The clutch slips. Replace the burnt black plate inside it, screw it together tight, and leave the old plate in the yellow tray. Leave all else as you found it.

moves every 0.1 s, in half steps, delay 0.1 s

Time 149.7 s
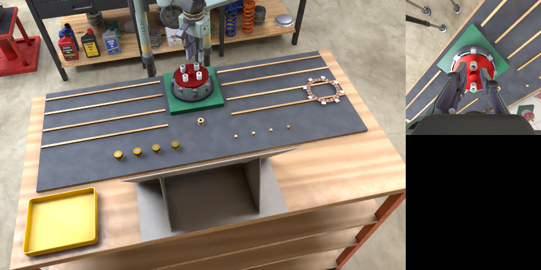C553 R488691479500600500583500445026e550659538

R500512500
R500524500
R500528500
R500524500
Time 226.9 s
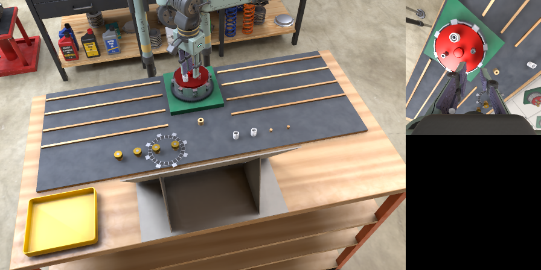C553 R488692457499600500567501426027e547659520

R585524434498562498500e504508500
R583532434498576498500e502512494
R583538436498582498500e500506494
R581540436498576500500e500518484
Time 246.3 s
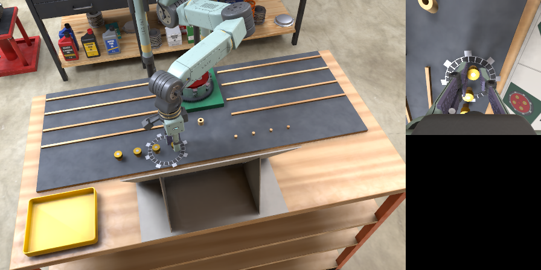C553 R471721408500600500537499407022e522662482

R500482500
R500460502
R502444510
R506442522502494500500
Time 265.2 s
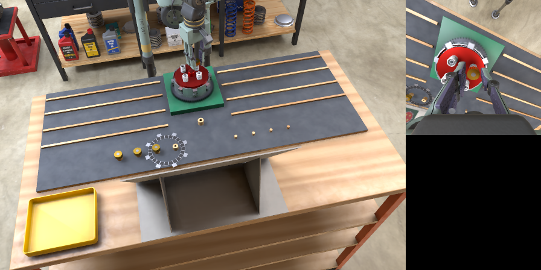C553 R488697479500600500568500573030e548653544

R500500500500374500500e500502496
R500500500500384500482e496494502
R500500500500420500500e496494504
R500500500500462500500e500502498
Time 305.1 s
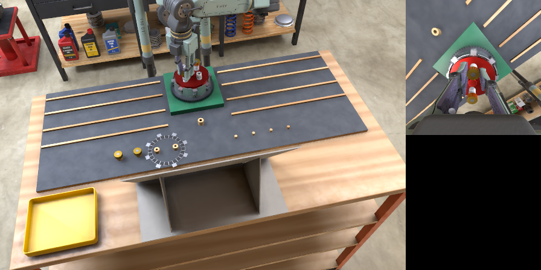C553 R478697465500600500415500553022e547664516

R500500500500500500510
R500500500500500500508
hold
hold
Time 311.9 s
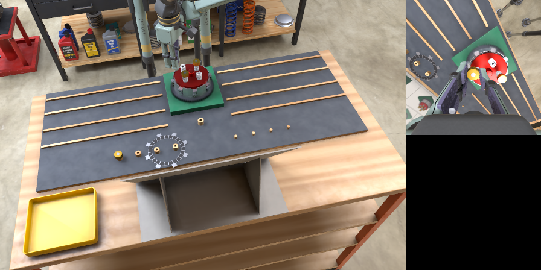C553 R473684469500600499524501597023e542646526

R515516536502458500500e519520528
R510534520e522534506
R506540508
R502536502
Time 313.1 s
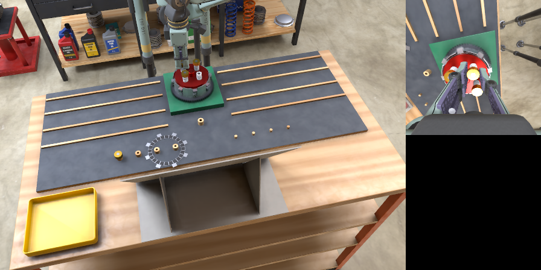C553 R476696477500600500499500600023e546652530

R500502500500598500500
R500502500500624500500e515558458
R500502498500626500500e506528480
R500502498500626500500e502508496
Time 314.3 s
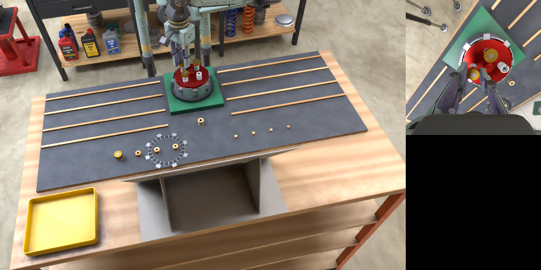C553 R476696477500600500572500431023e549661524

R498502500500624500500e500504496
R498502500500622500500e500504496
R500502500500626500500e500502498
R500502502500624500500e500500500
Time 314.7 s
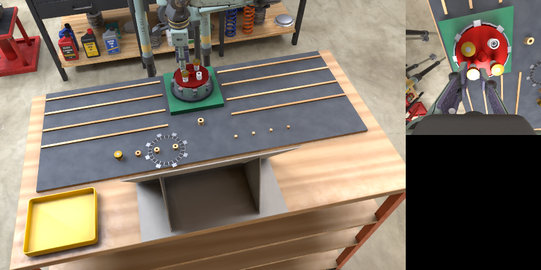C553 R476696477500600500480500402023e549661524

R500502502500624500500e500500500
R500502502500622500500e500496504
R500502502500624500500e500498504
R500502502500622500500e500500502
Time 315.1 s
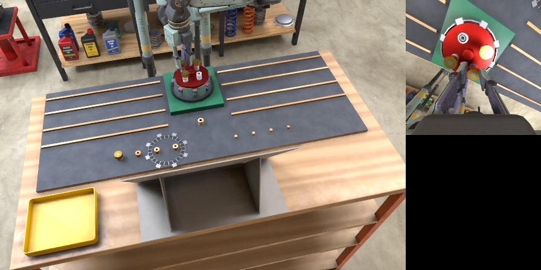C553 R476696476500600500417500445023e548661524

R500502502500626500500e502506498
R500502502500624500500e502512492
R500502502500618500510e504534476
R502502502500578500507
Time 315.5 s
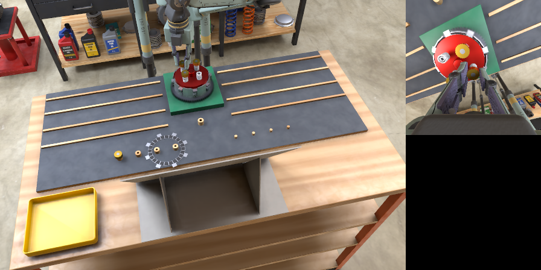C553 R476696477500600500405500531023e548662523

R502502500500530500500
R500500500500462500500
R498500500500408500500e493440546
R500498500500382500500
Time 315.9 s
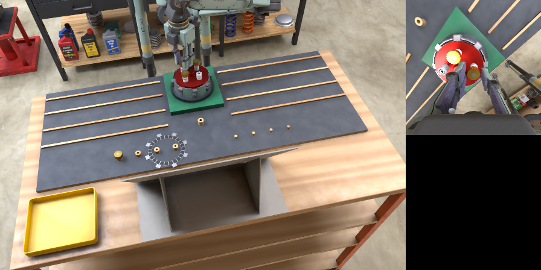C553 R476697477500600500410500544030e548661524

R500498500500376500500
R500500500500374500500e489456536
R500500500500376500500e498484516
R500500500498378500500e500496506
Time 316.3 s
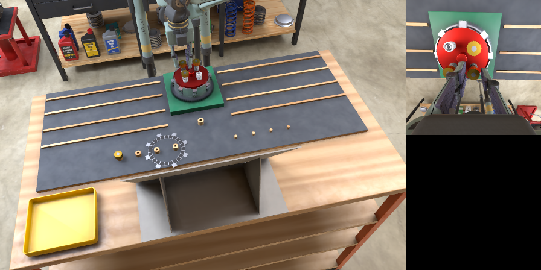C553 R476697477500600500410500457030e546651532

R500500500498378500500e500500502
R500500500500376500500e502504498
R500500498500376502500e502504498
R500500500500376500500e502502500
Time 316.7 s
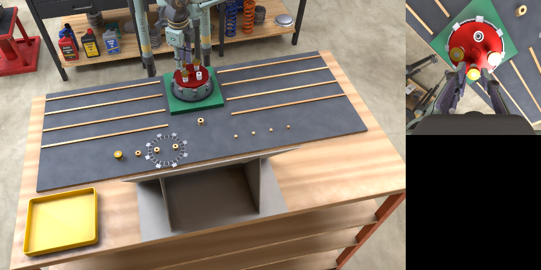C553 R476697477500600500465500406030e546651532

R500500500500376500500e502504498
R500500500500376500500e502504498
R500500500500376500500e500500500
R500500500500374500500e498496504
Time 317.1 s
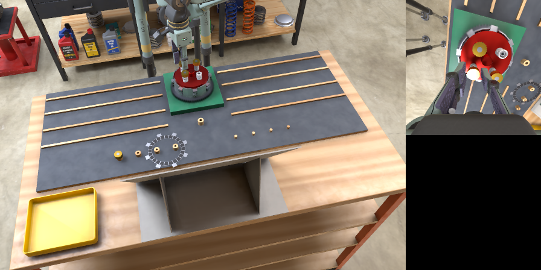C553 R476697477500600500560500420030e546651532

R500500500500374500500e500502498
R500500500500376500500e502502498
R500500500500376500500e500498502
R500500500500376500500e498492506
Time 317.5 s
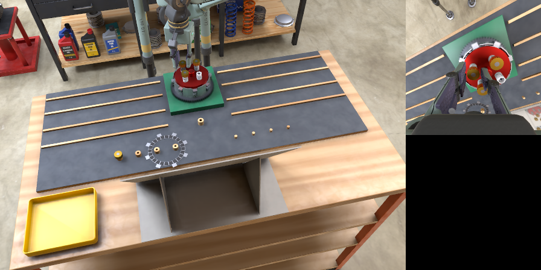C553 R476697477500600500600500497030e546651532

R500500500500376500500e500500500
R500500500500378500500e500502498
R500500500500378500500e500500500
R500500500500376500500e498496504
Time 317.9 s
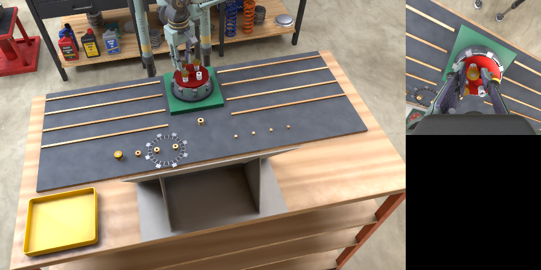C553 R476697477500600500565500576030e546651532

R500500500500382500482e500500500
R500500500500420500500e500502498
R500500500500470500500
R500500500500536500500
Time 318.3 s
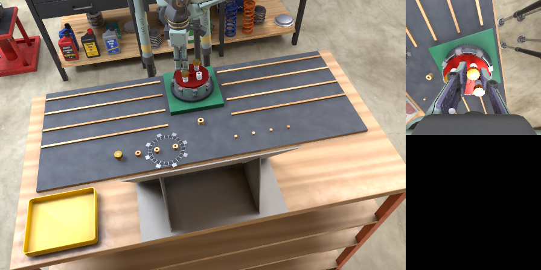C553 R476696477500600500502500600024e546651532

R500500500500592500500e517562452
R500500500500622500500e517568448
R500500500500624500500e509540468
R500500500500624500500e502516488
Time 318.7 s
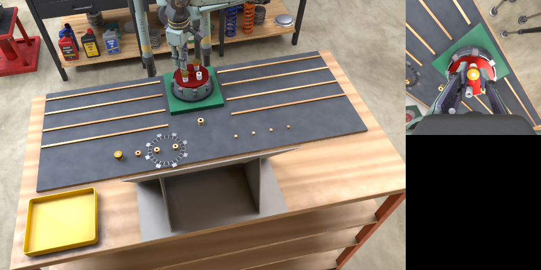C553 R476697477500600500562500579023e548661524

R500500500500624500500e500506496
R500500500500626500500e500498502
R500500500500624500500e500494504
R500500500500624500500e500498502
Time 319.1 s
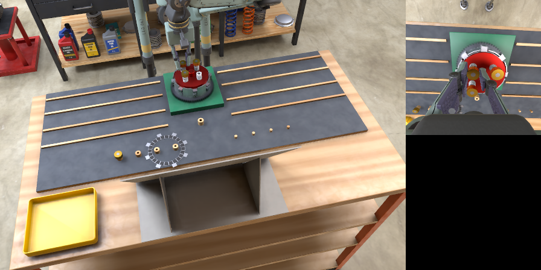C553 R476697477500600500600500501023e549661524

R500500500500622500500e498498500
R500500502500624500500e498498500
R500500502500626500500e500500500
R500500502500622500500e500502498
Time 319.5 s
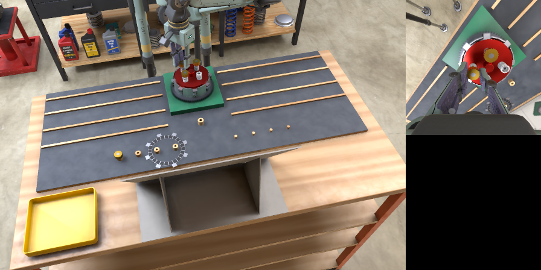C553 R476697477500600500572500430023e549661524

R500500502500624500500e498494504
R500500500500626500500e498494504
R500500500500626500500e500500500
R500500500500624500500e500506494
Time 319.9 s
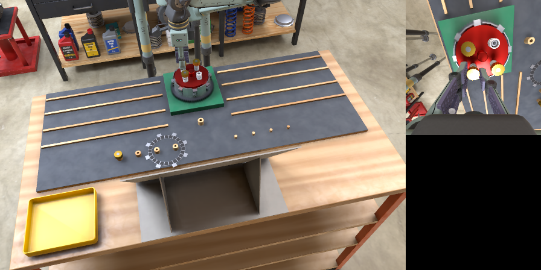C553 R476697477500600500491500400023e548661524

R500500500500624500500e502506496
R500500500500624500500e500502498
R502500500500622500500e500500502
R502500500500624500500e500500502
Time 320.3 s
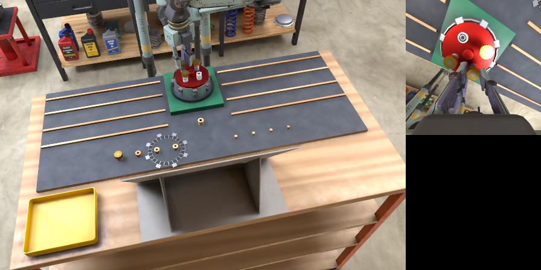C553 R476697477500600500417500445023e548662523

R500500500500624500500e502496506
R500500500500626500500e504512492
R500500500500616500510e504518488
R500500500500580500507e504516490
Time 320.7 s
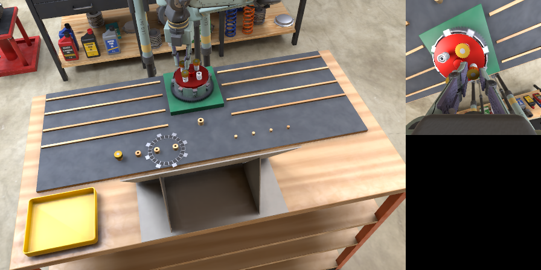C553 R476697477500600500405500530023e549662523

R500500500500540500500
R500500500500514500500
hold
hold
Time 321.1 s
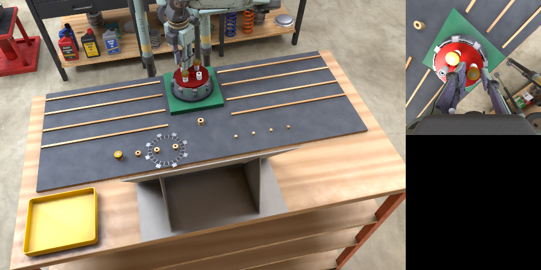C553 R476697477500600500423500564030e549665521

hold
hold
R500500500500450500500e497466528
R500500500500400500500
R500498500500376500500e483420564
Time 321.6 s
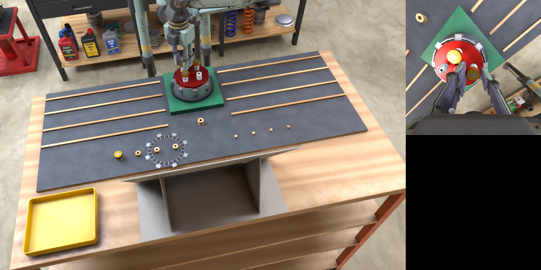C553 R476697477500600500411500545030e549662523

R500500500500376502500e485446546
R500500500500374500500e494476522
R500500500500378500500e500496506
R500500500498376500500e502504498
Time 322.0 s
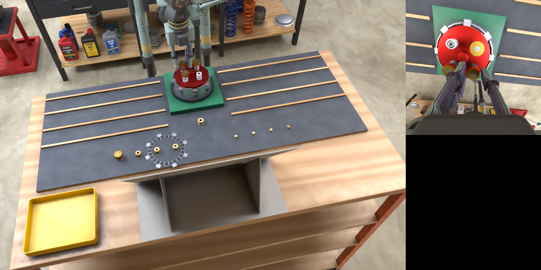C553 R476697477500600500410500457030e546651532

R500500500498378500500e502504498
R500500500500376500500e500500500
R500500500500374500500e502504498
R500500500500376500500e502504498
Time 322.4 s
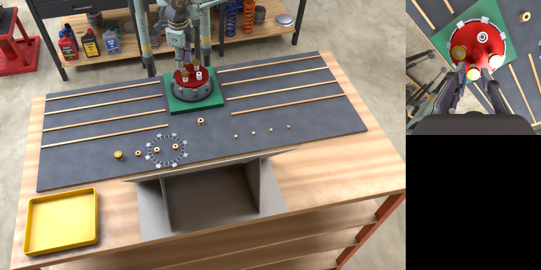C553 R476697477500600500488500401030e546651531

R500500500500378500500e500498502
R500500500500376500500e498492506
R500500500500376500500e500500500
R500500500500374500500e502502500
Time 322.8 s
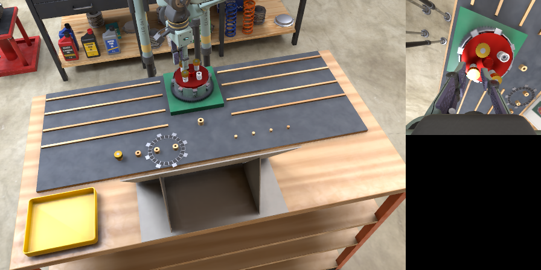C553 R476697477500600500569500427030e546651532

R500500500500376500500e500498502
R500498500500376500500e500496504
R500500500500374500500e500500500
R500500498500376500500e502504498
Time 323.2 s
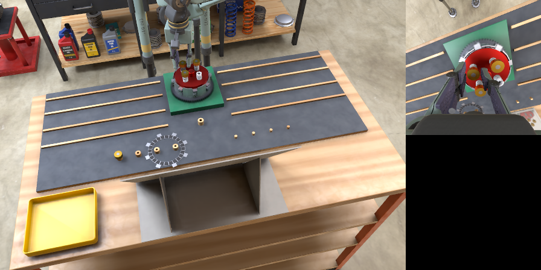C553 R476697477500600500600500497030e546650532

R500500500500374500500e502504498
R500500500500376500500e500500500
R500500500500378500500e502504498
R500500500500374500500e502504498
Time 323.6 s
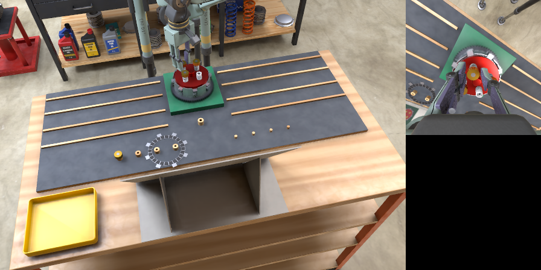C553 R476697477500600500565500576030e546651532

R500500500500382500482e494486510
R500500500500418500500
R500500500500470500500
R500500500500538500500
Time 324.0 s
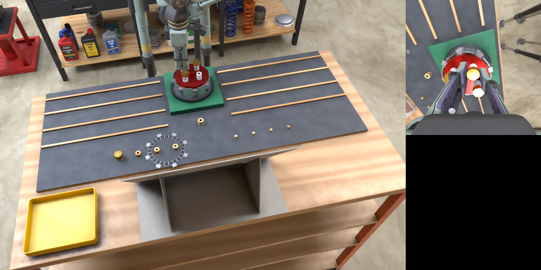C553 R476697477500600500502500600023e545648534

R500500500500592500500e521562452
R500500500500618500500
R500500500500622500500e513554458
R500500500500624500500e504524482
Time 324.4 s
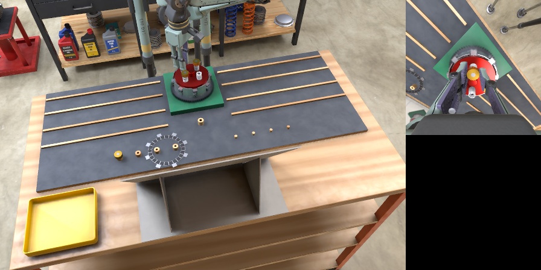C553 R476697477500600500569500572023e548660525

R500500500500626500500e500506494
R500500500500624500500e500504498
R500500500500622500500e500504496
R500500500500622500500e500496504
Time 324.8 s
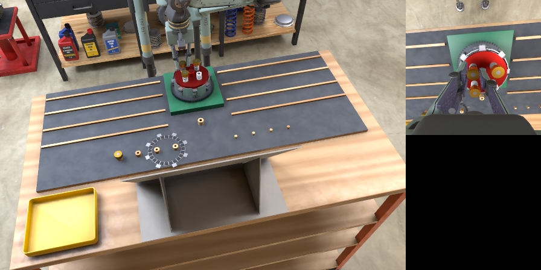C553 R476697477500600500600500491023e549662524

R500500500500626500500e500494504
R500500500500626500500e500500500
R500500500500622500500e500504498
R500500500500624500500e500502498
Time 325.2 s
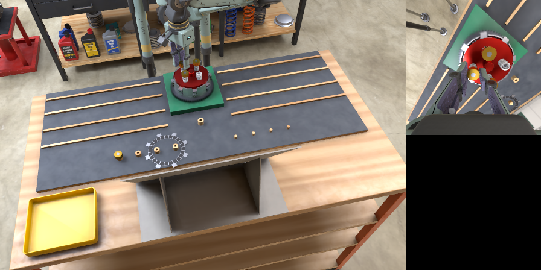C553 R476697477500600500564500423023e549661524

R500500500500624500500e500500500
R500500500500626500500e500500500
R500500500500624500500e500500500
R500500500500624500500e500494504
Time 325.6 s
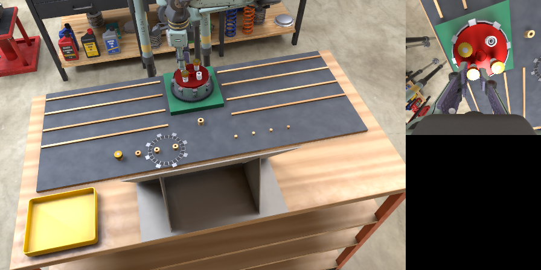C553 R476697477500600500469500405023e548661524

R500500500500624500500e500494504
R500500500500626500500e500498502
R500500500500624500500e502506498
R500500500500622500500e502508496
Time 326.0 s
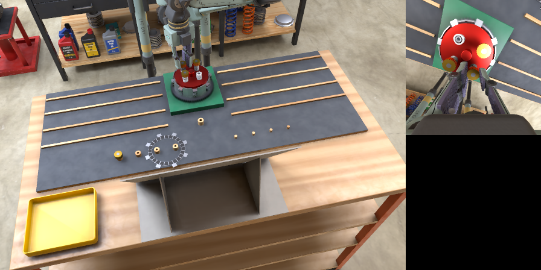C553 R476697477500600500411500454023e548661524

R500500500500624500500e502506496
R500500500500626500500e502504498
R500500500500616500510e504524484
R500500500500580500507
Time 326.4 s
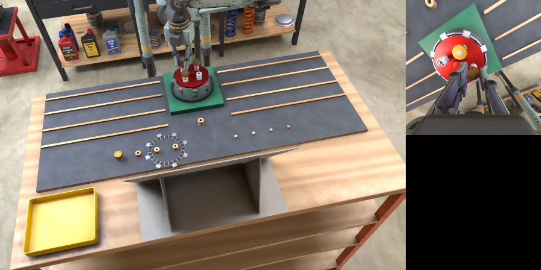C553 R476697477500600500408500539023e549662523

R500500500500532500500
R500500500500462500500
R500498500500408500500e493438548
R500498502500382500500
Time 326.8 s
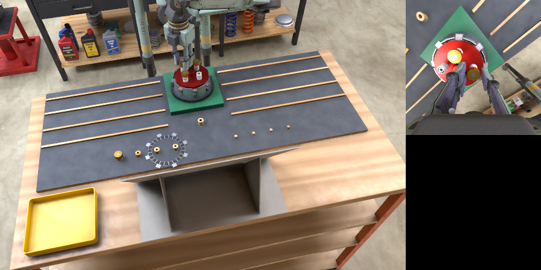C553 R476697477500600500406500534030e548661524

R500500500500376500500
R500502500500378500500e491468528
R502500500500378500500e498494508
R500500500500374502500e500500504
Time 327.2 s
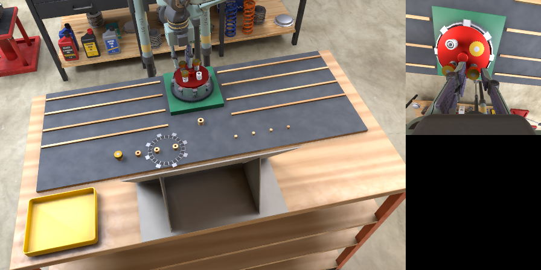C553 R476697477500600500415500448030e546651531

R500498500500378500500e500494506
R500500500500376500500e500500500
R500500500500376500500e502504498
R500500500500376500500e500502498
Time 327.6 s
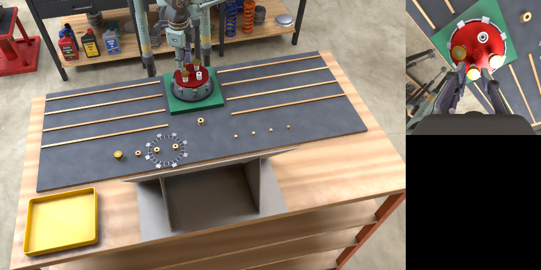C553 R476697477500600500487500401030e546651532

R500500500500376500500e500500500
R500500500500374500500e500498502
R500500500500376500500e500504498
R500500500500378500500e500504496
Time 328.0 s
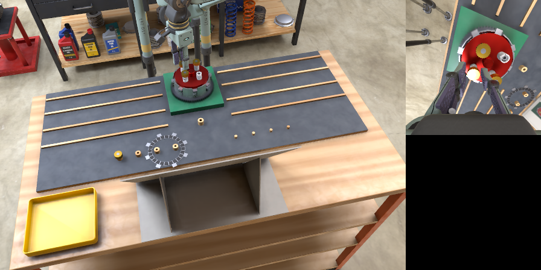C553 R476697477500600500569500427030e546651532

R500500498500374500500e498500498
R500500500500376500500e500502496
R500500500500376500500e500504496
R500500500500376500500e498498500
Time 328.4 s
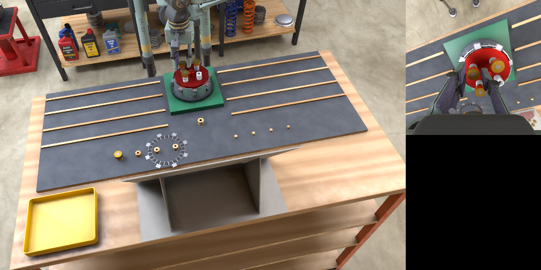C553 R476697477500600500600500508030e546652531

R500500500500376500500e496492504
R500500500500378500500e500502498
R500500500500376500500e500504498
R500500500500378500500e498498502
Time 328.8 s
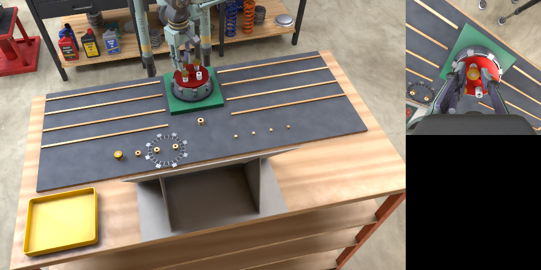C553 R476697477500600500556500583030e546651532

R500500500500384500482e498496502
R500500500500420500500
R500500500500460500500e498492504
R500500500500488500500
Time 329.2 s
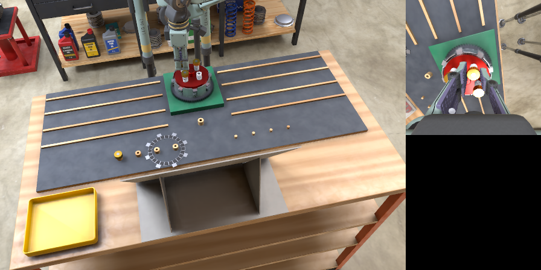C553 R476697477500600500500500600024e545650533

hold
R500500500500500500500
hold
hold
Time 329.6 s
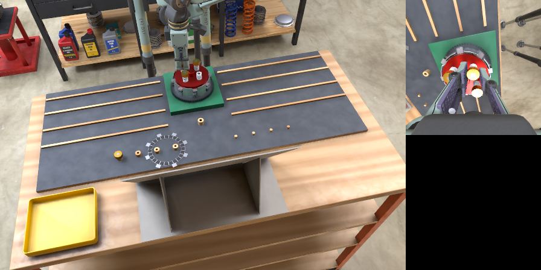C553 R476697477500600500499500600023e546650533

hold
R500500500500550500500
R500500500500600500500
R500500500500624500500
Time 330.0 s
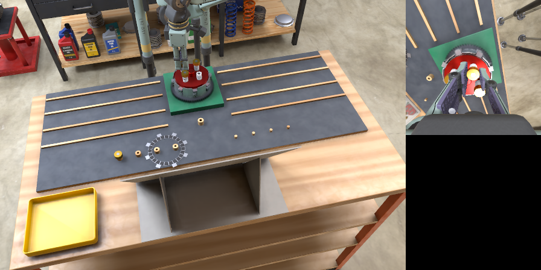C553 R476697477500600500533500595023e547656528

R500500500500622500500e507542466
R500500500500624500500e500514488
R500500500500624500500e498500498
R500500500500626500500e498500498
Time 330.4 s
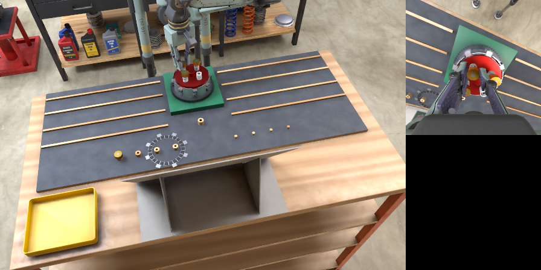C553 R476697477500600500594500535023e549661524

R500500500500626500500e498500498
R500500500500624500500e498500498
R500500500500626500500e500502498
R500500500500626500500e498492504
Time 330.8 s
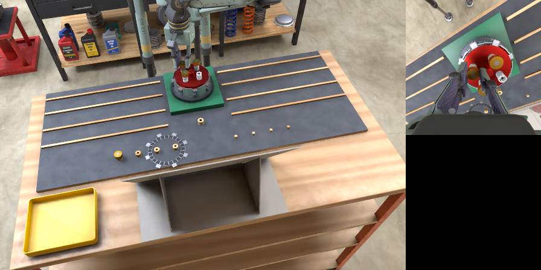C553 R476697477500600500586500448023e549662524

R500500502500624500500e498492506
R500500502500622500500e500498502
R500500502500624500500e500504496
R500500502500624500500e500504496
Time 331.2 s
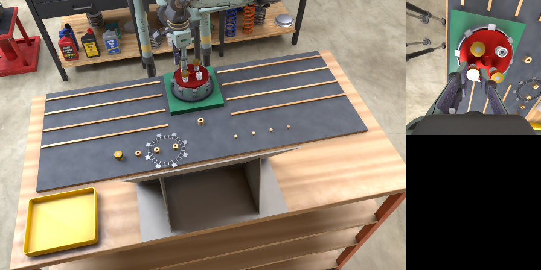C553 R476697477500600500525500403023e549661524

R500500500500624500500e500504496
R500500500500626500500e500504496
R500500500500626500500e502502500
R500500500500624500500e502500502
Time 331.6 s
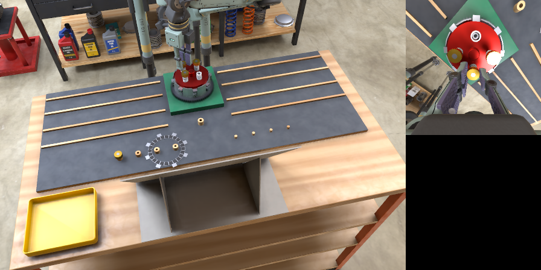C553 R476697477500600500432500427023e548662523

R500500500500626500500e502494508
R500500500500624500500e502494508
R500500500500624500500e502500502
R500500500500624502500e504520488
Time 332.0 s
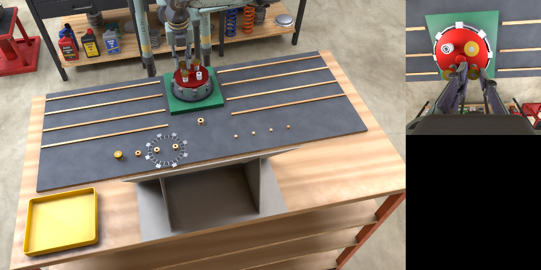C553 R476697477500600500400500507023e548661524

R500498500500618502510e504532478
R500498500500582500507
R500500500500530500500e504510496
R500500500500466502500
